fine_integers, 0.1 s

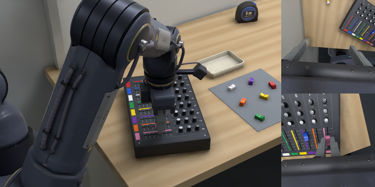R 397 -37 76, 0 1 -100, -37 -93 -1, 10. L 428 284 290, 0 0 -100, 0 -100 0, 110. Camera -23 -746 802, 37 70 -61, 87 -49 -4
39728,-3735,7617,-30750,5983,74,1039,42845,28405,29025,31405,-1,-30,11000

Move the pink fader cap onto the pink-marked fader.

39778,-3777,7057,-30755,5985,71,0,42830,28411,29030,31411,-1,-15,11000
